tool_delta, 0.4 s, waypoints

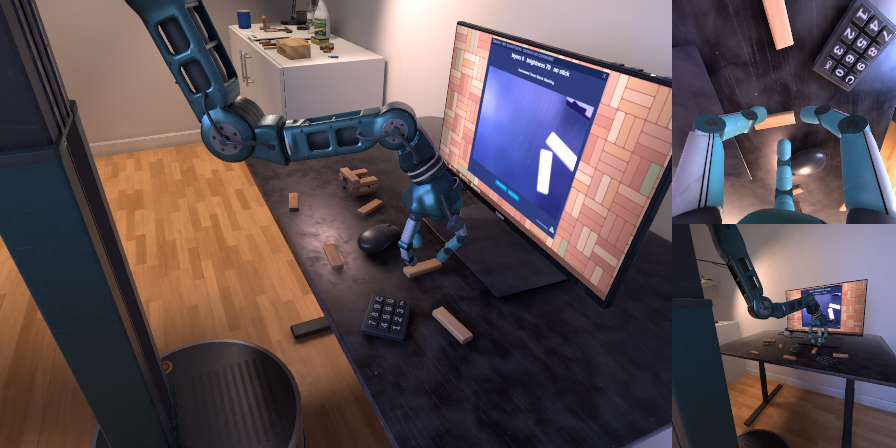R 161 469 628, 0 100 1, -95 -1 30, 46, tips 0 -32 152, 27 16 152, -27 15 152. Base. Camera 1282, 0 55 84, 100 0 0

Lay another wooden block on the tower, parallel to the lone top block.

R594427511501500527501t500500500i500500500m500500500 B500500500
